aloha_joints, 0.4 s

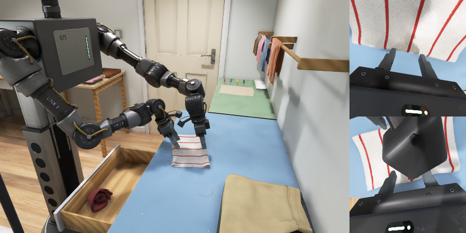R joints 29 -7 -50 80 -2 -81 40, 557 73 843, 47 12 -87, 24 -97 0, 59. L joints 58 -1 -41 37 -61 -62 -77, 680 104 841, 23 6 -97, -24 97 0, 58. Torso joints 814. Base. Camera 796 -821 1410, -25 87 -42, 96 27 0
[1.010, -0.011, -0.721, 0.643, -1.060, -1.081, -1.351, 0.53, 0.501, -0.116, -0.878, 1.405, -0.040, -1.408, 0.704, 0.54, 0.814, 0.000, 0.000, 0.000]

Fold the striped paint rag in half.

[0.985, -0.014, -0.774, 0.615, -0.965, -1.031, -1.403, 0.53, 0.496, -0.107, -0.912, 1.350, -0.021, -1.344, 0.717, 0.54, 0.814, 0.000, 0.000, 0.000]
